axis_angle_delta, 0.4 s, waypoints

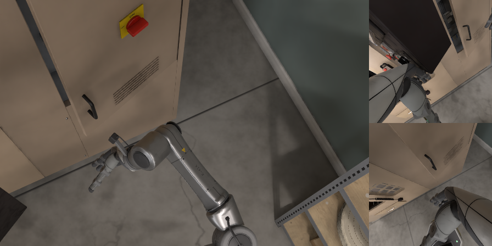R 444 -367 1218, -12 87 -48, 58 -33 -74, 104, tips 9 -10 133, 25 112 135, 7 113 135, -11 113 131. L 337 -30 1219, 0 0 -100, -100 0 0, 104, tips 9 10 133, 25 -112 135, 6 -113 135, -11 -113 131. Camera 72 -379 2569, 28 -20 -94, -45 -89 5

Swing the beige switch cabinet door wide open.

right position: 4.2 1.0 -3.8; rotation: 0.63 0.40 -0.66 28.9; ring: 0.0 0.0 0.0
left position: 0.0 0.0 0.0
